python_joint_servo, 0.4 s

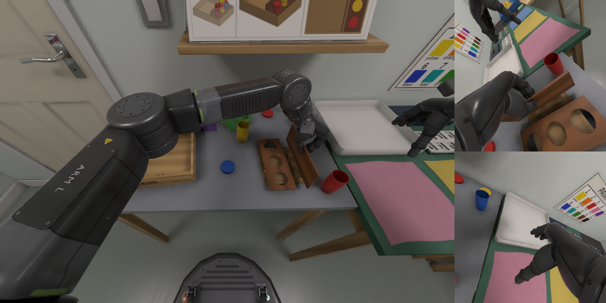R joints 111 91 -81 115 -107 81 -137, 447 -470 172, 0 0 -100, 94 -34 0, 96, tips 15 -12 123, 21 106 124, 4 106 125, -13 107 122, -28 104 102. L joints 100 -9 -87 64 99 -57 -18, 471 -242 88, 0 0 -100, -2 100 0, 0, tips 16 -36 124, 23 -52 125, 7 -51 126, -10 -41 57, -22 -41 52. Torso joints 178. Base. Head 0 42. Camera 161 -4 472, 62 0 -79, 0 -100 0
right.servo_j([1.929, 1.584, -1.416, 2.005, -1.873, 1.407, -2.388])
right.gripper.move(0.096)
right.move_thumb(0.015, -0.012, 0.123)
right.move_index(0.021, 0.106, 0.124)
right.move_middle(0.004, 0.106, 0.125)
right.move_ring(-0.013, 0.107, 0.122)
right.move_little(-0.028, 0.104, 0.102)
left.servo_j([1.744, -0.165, -1.513, 1.124, 1.730, -1.003, -0.309])
left.gripper.move(0.000)
left.move_thumb(0.016, -0.036, 0.124)
left.move_index(0.023, -0.052, 0.125)
left.move_middle(0.007, -0.051, 0.126)
left.move_ring(-0.010, -0.041, 0.057)
left.move_little(-0.022, -0.041, 0.052)
torso.move(0.178)
base.move(0.000, 0.000, 0.000)
head.move(-0.001, 0.732)

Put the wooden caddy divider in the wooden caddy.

left.servo_j([1.765, -0.168, -1.494, 1.118, 1.740, -1.027, -0.306])
left.move_thumb(0.017, -0.063, 0.113)
left.move_index(0.021, -0.040, 0.120)
left.move_middle(0.004, -0.036, 0.117)
left.move_ring(-0.010, -0.042, 0.056)
left.move_little(-0.022, -0.042, 0.051)
